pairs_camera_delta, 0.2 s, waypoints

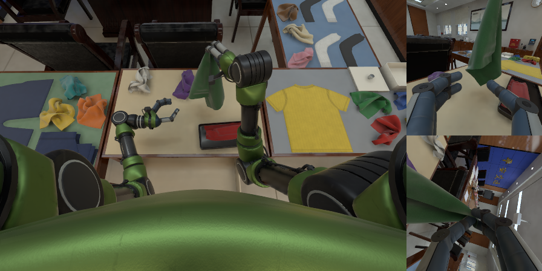R 30 -295 567, -50 -72 49, -36 -35 -87, 0, tips 0 -5 146, 12 3 148, -12 3 147. L -150 -140 793, 76 -57 32, 65 71 -27, 44, tips 0 31 145, 12 -30 147, -12 -30 146. Base. Head 0 69. Camera 1638, 0 -36 -93

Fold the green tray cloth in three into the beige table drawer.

R: position x=-2 y=+0 z=+1 rotation rx=+8.2 ry=+17.4 rz=-14.0 thumb thumb_x=+0 thumb_y=+15 thumb_z=-8 index index_x=+0 index_y=-13 index_z=-6 middle middle_x=+0 middle_y=-11 middle_z=-5 | L: position x=+0 y=+0 z=+0 grip=-1 thumb thumb_x=+0 thumb_y=-1 thumb_z=+0 index index_x=+0 index_y=+1 index_z=+0 middle middle_x=+0 middle_y=+1 middle_z=+0 | base forward=+0 left=+0 turn_left=+0.0
